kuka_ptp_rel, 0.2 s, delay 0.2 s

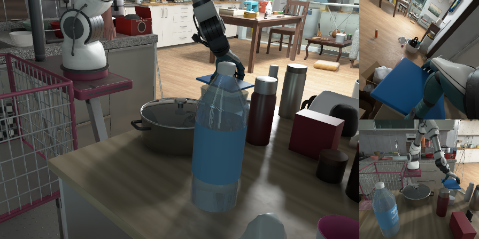R joints 60 31 1 122 83 32 -130, 624 -482 101, 2 3 -100, 100 -6 2, 96, tips 16 -27 114, 21 117 118, 4 117 119, -12 117 116. Camera -367 -1180 452, 68 62 -39, 69 -72 4

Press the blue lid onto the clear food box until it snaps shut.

PTP_REL {A1 0.25, A2 1.01, A3 0.48, A4 0.13, A5 2.24, A6 -0.47, A7 -2.62}
SET_middle({middle_x -0.6, middle_y -1.0, middle_z 1.1})
SET_ring({ring_x 0.1, ring_y -1.2, ring_z 0.7})
